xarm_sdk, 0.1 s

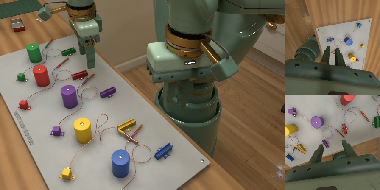R 465 -38 117, 0 0 -100, -18 -98 0, 60. L 448 287 196, 2 3 -100, 93 -38 1, 17. Camera 707 498 521, -47 -55 -69, -79 60 6
right.set_servo_cartesian([465.3, -37.9, 116.9, 179.9, 0.2, -10.4])
right.set_gripper_position(466)
left.set_servo_cartesian([447.5, 286.7, 196.2, 179.7, -1.9, 67.9])
left.set_gripper_position(131)

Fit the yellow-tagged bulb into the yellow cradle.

right.set_servo_cartesian([466.4, -41.2, 116.7, 179.8, 0.7, -9.9])
left.set_servo_cartesian([454.5, 273.5, 176.6, 179.4, -2.2, 41.9])
